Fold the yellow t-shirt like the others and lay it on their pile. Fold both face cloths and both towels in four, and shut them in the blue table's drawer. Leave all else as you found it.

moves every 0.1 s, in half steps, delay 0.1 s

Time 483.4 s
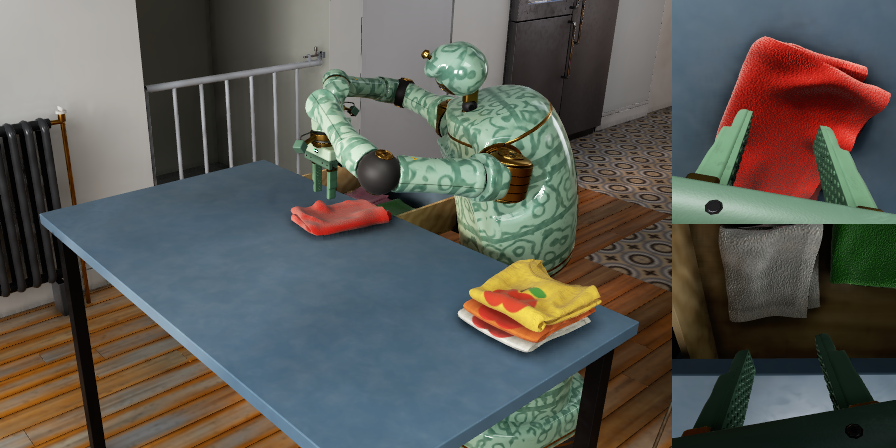C523 R489672782490599489584503446049e547636835 L488665681500600500443500582050e518627617

R505476459510464495500
R505478458510466495500 L501500498500502500500
R508480456510466495500
R508482456510466495500 L501500496500502500500
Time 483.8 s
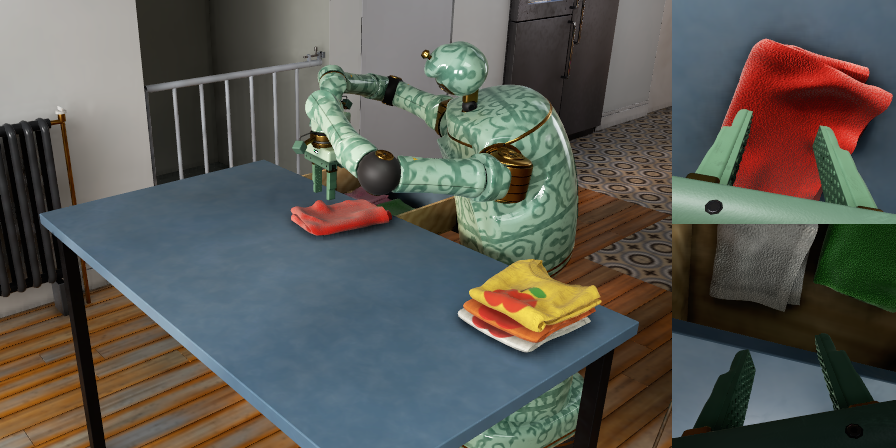C523 R490668774495600494594503467049e540633831 L488665680500600500444500583050e518627617

R509484459508466494500 L501502496
R509488459506466496500 L501502496500502500500
R510492461505464497500
R510494463503464499500 L501500498500502500500
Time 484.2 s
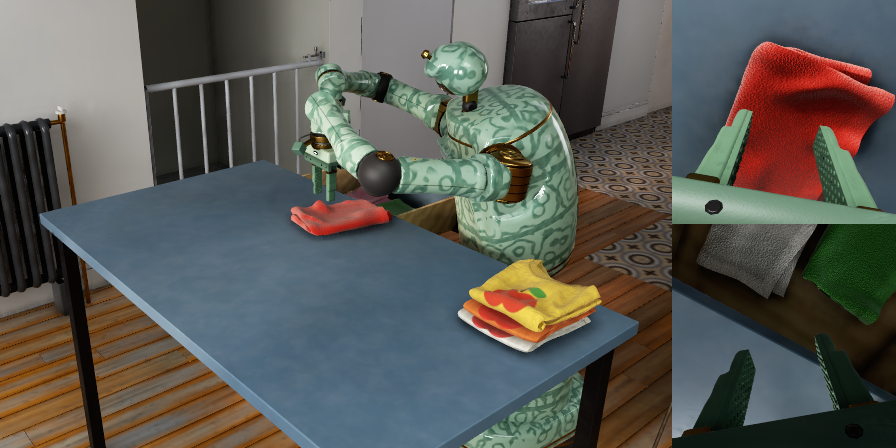C523 R492665764500600500600500496049e530628823 L488665680500600500446500584050e518627616

R509494465500464500500 L501500498
R509494465500464500500 L501500496499502502500
R509496465500464500500
R509496465500464500500 L501500498502502501500
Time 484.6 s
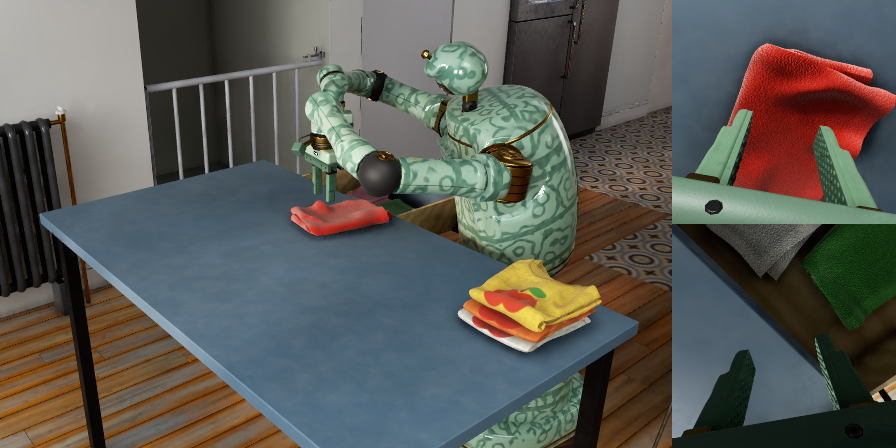C523 R494664756500600500597500523049e526626819 L488666679500600500447500585050e518627616

R510496463500464500500 L501500498
R510494461498464499500 L501500496500502500500
R510494463498464499500 L501500496
R512496464500464500500 L501500498500502500500
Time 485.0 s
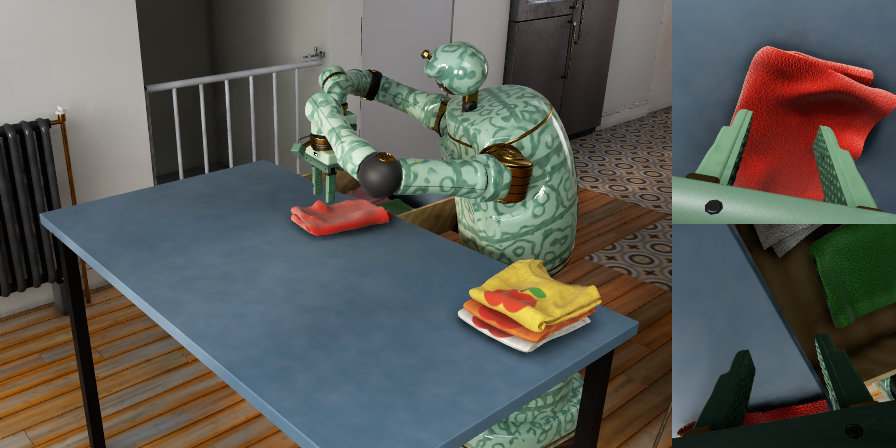C523 R495663748500600500588500548049e522625814 L488666678500600500448500585050e519627615

R512498462500464500500 L501500498500502500500
R512496462500464500500 L501500496500502500500
R512496464500464500500
R512498464498464499500 L503502499500502500500
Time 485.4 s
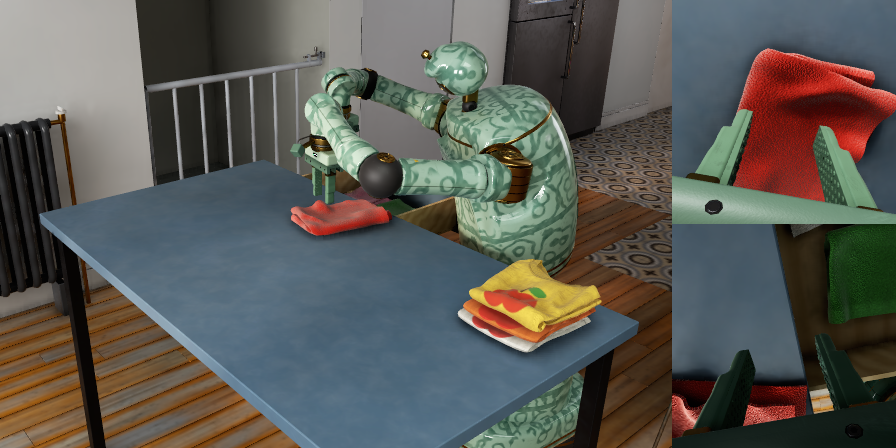C523 R498663740500600501571500570049e517623808 L488666678500600500449500586050e519627615

R514498464498464499500 L501502498
R514498464500464500500 L501500498500502500500
R514496464500464500500 L501500496
R514498463500464500500 L501500496500502500500
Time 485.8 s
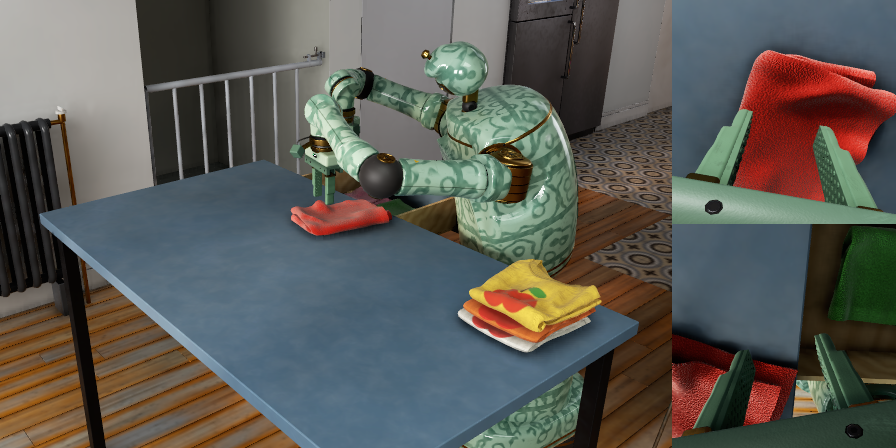C523 R500663732500600500550500587049e514621802 L488667677500600500450500587050e519628614

R515498459499464502500
R519500454499464502500 L501500498500502500500
R523500449499464502500
R524500447499464502500 L501502496500502500500
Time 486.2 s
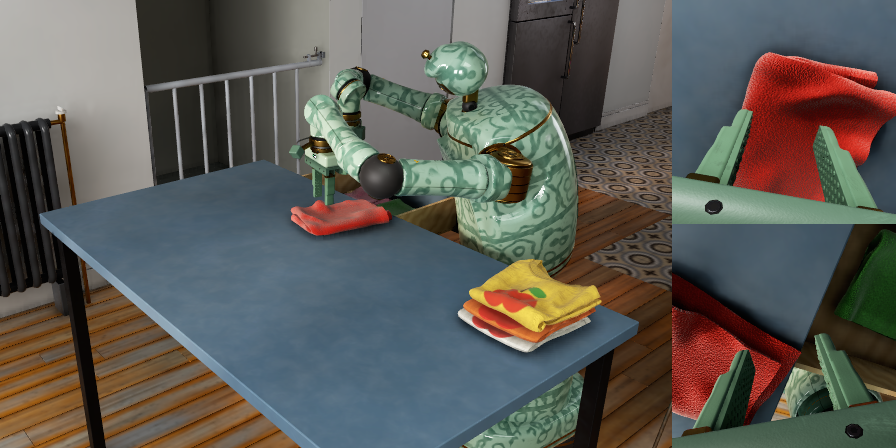C523 R504663722499600500524500597049e510619793 L487667677500600500451500587050e519628614

R522500446499464502500
R522500446499464502500 L501500496
R523502449499464502500 L501500498500502500500
R522502452499466504500 L501500498
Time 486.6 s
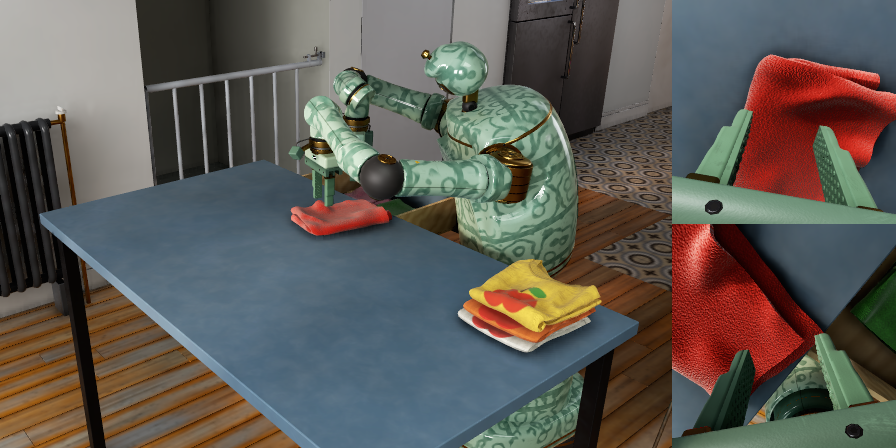C523 R509663711497600500497500600049e507617783 L487667676500600500452500588050e519628613

R519502456499464504500 L501500498499502502500
R517500461499464502500
R517502461499466502500 L501500498500502500500
R520506450499470502500
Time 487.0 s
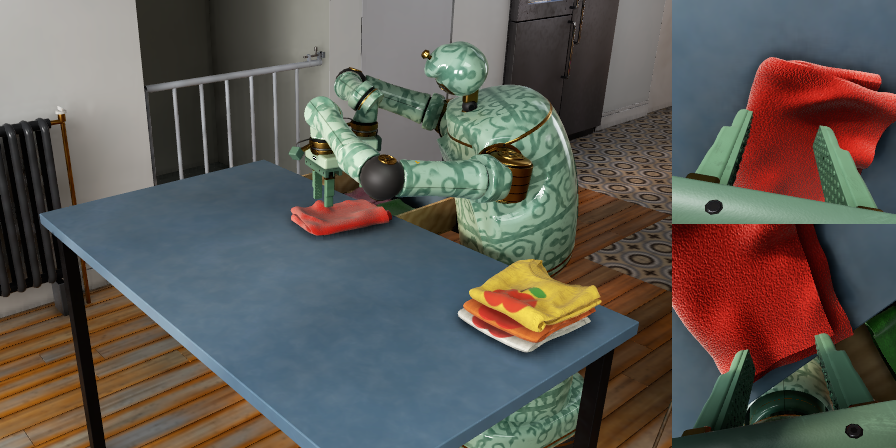C523 R512664702495600499471500596049e506616774 L487668676500600500454500589050e519628613

R522512438500474500500 L501500498
R520516445500478500500 L503500499500502500500
R514518463500484500500 L503500499
R506510481498492499500
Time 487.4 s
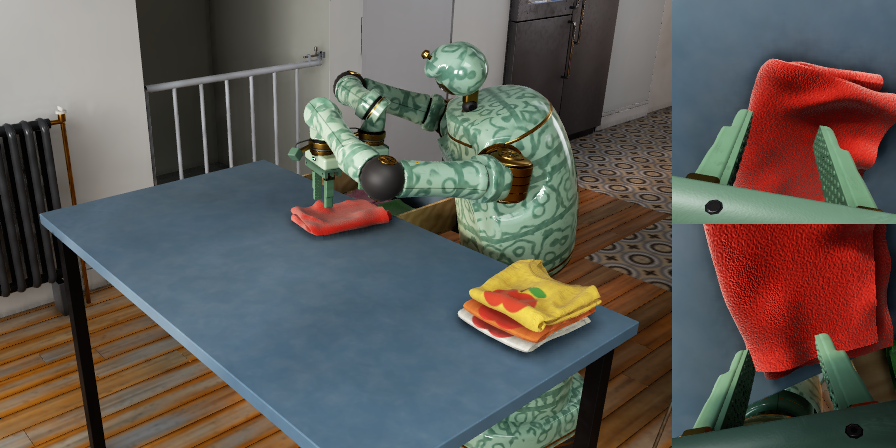C523 R516667691495600498456499590049e505616763 L487668675500600500455500589050e519628613

hold
R502500501
hold
hold
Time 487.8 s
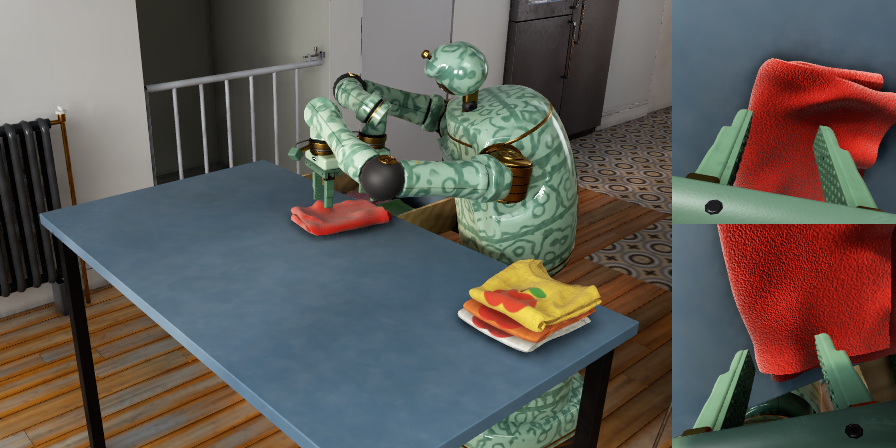C523 R516668690496600498455500589049e505617762 L487668675500600500455500589050e519628613

R500506500 L500506500
R500514500 L499516502
R502524501 L499526504
R502530501 L501534504
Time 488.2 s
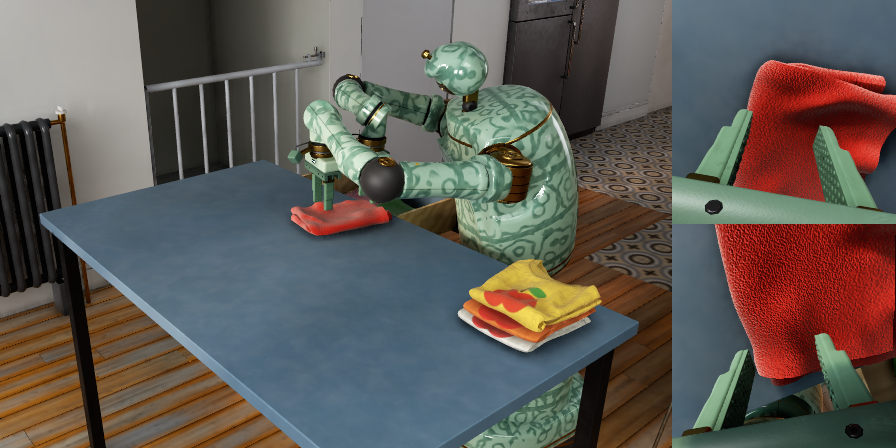C523 R516671690496600498455500589049e504619762 L487671676500600500455500589050e519630613

R502534501 L501536504
R502536501 L499538502
R500536500499498502500e494528498 L499536502
R502534501 L502536501
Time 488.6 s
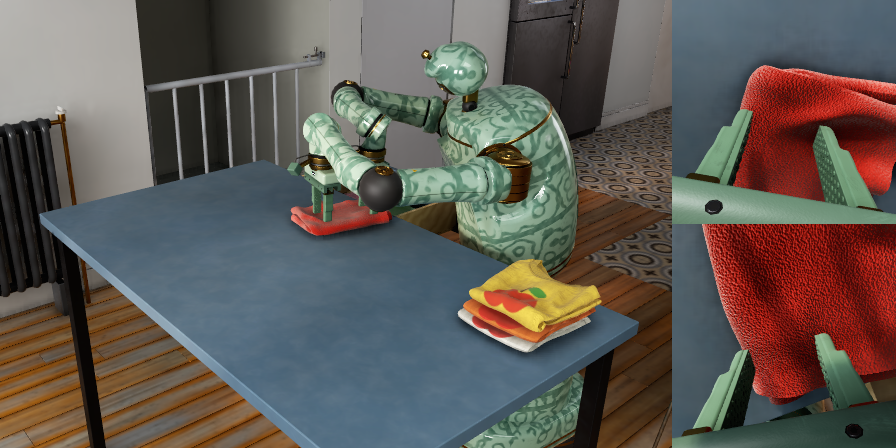C523 R516679690495600498455500589049e503624762 L487680676500600500455500589050e519635613

R502528501500500500500 L502528501
R502520501 L502520501
L502510501
R502506501
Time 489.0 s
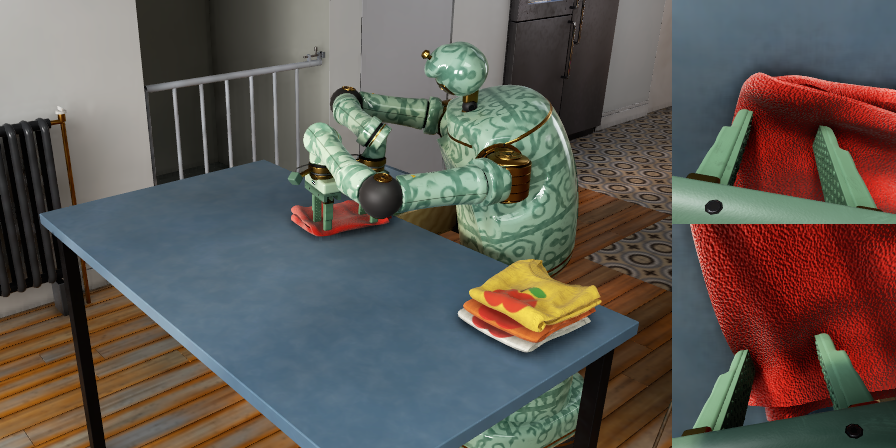C523 R516683690495600497455500589049e503626762 L487684676500600500455500589049e519638612

hold
L503506499
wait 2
R498506508500500500490 L498504506500500500490
R496506511500500500490 L497504510500500500490
R496506511501500498490 L497504510501500498490
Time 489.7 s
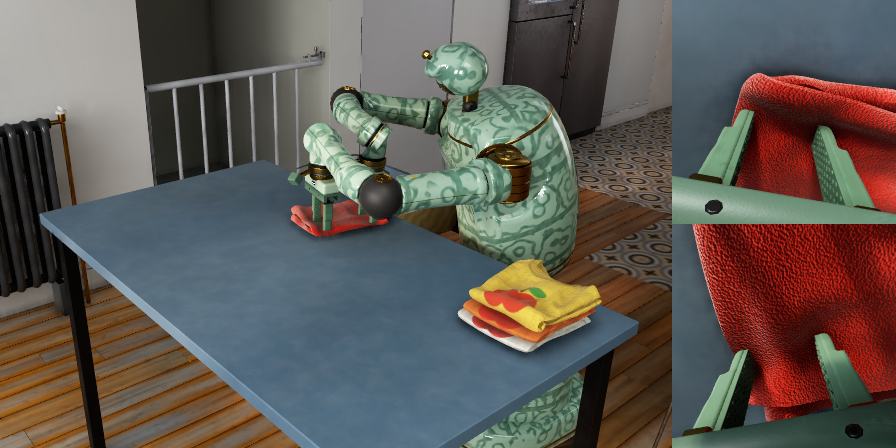C523 R516683691494600497454500589049e503626763 L486684677499600500455499589040e518638613

hold
R499504502501500498497 L499504502500500500497
L500504500
hold
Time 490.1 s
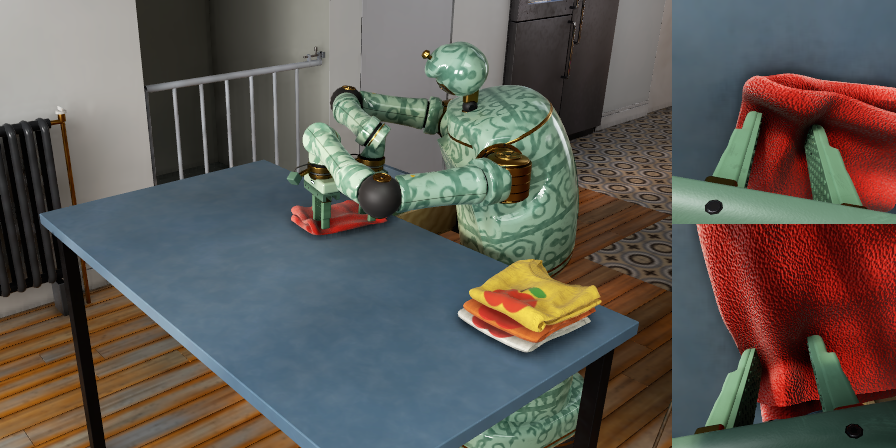C523 R516683691495600498454500589038e503626763 L486684678499600500455499589036e518638614

hold
R498506508500500500490 L498506506499500497490
R494506511500500500490 L496506511499500497490
R496506511500500500495 L497506510500500500496
hold
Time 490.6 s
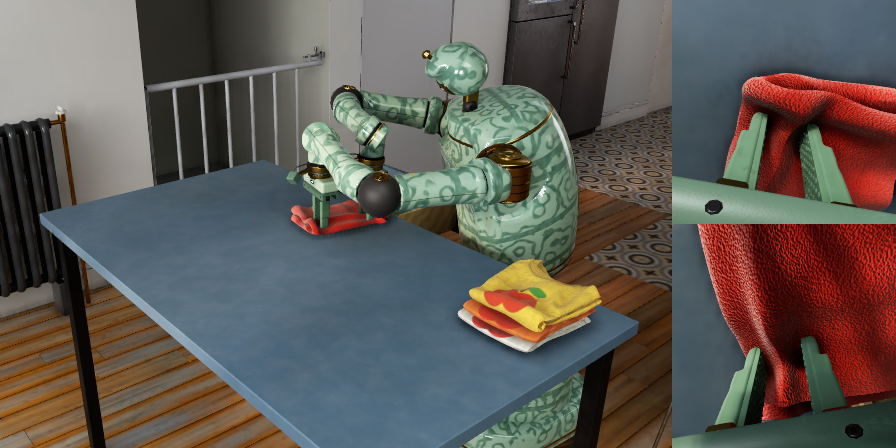C523 R515683692495600498455500589025e503626765 L486684679500600500455500589025e518638615

hold
R499506502
R499506504501500498490 L499506502500500500490
R494506511501500498490 L495506509500500500490
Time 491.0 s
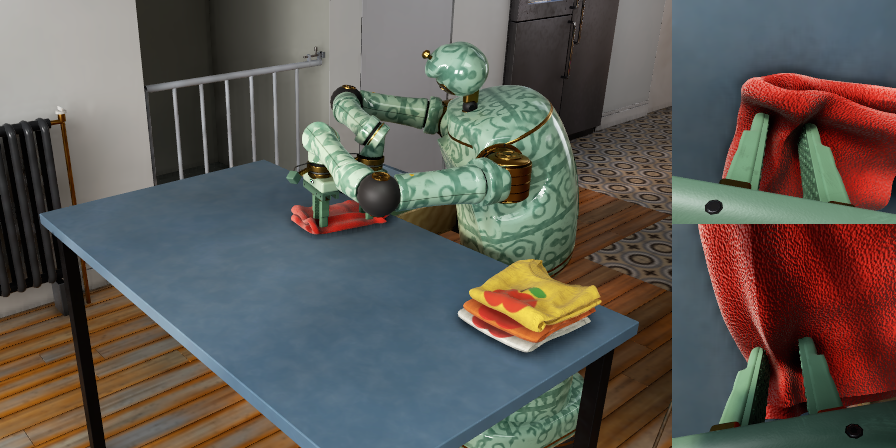C523 R515683693495600497454500589017e503626765 L486683679499600500455499589018e518638615

R493506517500500500491 L491508514501500498491
R493506515500500500491 L494508513501500498491
R495506509503500499494 L496508507500500500493
R499506504503502499494 L497508503500500500493
